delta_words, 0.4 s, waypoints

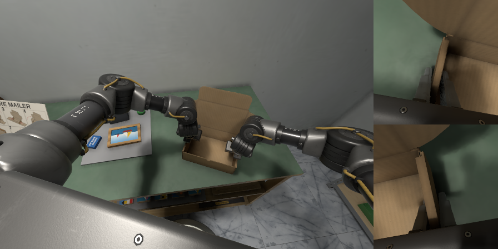R 247 694 372, 17 92 35, 95 -6 -32, 12. L 18 671 450, 6 91 41, 96 7 -29, 15. Base. Head 15 52. Camera 1515, 0 79 62, 100 0 0

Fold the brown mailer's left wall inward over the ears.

R right 1 down 7 away 1 tipright 2 close 2 L right 1 down 31 away 1 ccw 1 tipleft 1 close 3
